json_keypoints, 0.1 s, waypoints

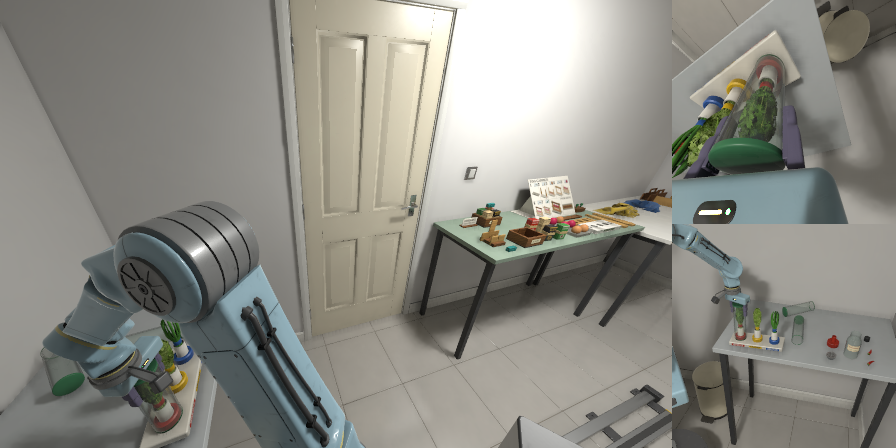R 466 108 1028, 0 0 -100, -56 83 0, 56. Base. Camera -10 107 1540, 49 -76 -43, -84 -54 0
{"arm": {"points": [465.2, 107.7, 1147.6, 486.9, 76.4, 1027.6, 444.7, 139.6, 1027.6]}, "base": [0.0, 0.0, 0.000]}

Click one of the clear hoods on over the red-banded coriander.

{"arm": {"points": [464.9, 108.4, 1147.6, 482.7, 81.3, 1027.6, 446.8, 134.7, 1027.5]}}
